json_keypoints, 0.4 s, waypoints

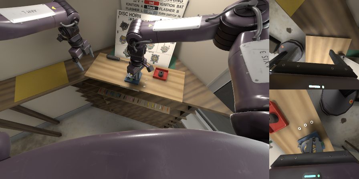R 509 -53 76, 0 0 -100, -70 72 0, 9. L 625 248 113, 0 0 -100, 92 -40 0, 110. Base. Camera 125 -5 589, 50 -5 -86, -9 -100 0
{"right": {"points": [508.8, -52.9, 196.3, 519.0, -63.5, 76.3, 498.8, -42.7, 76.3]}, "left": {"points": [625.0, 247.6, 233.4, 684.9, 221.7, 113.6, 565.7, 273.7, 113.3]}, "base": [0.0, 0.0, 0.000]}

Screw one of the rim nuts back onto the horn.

{"right": {"points": [508.8, -52.8, 196.5, 515.1, -74.2, 76.6, 502.6, -32.0, 76.5]}, "left": {"points": [624.9, 247.5, 233.8, 684.8, 221.9, 113.9, 565.6, 273.8, 113.7]}, "base": [-0.1, 0.0, 0.000]}
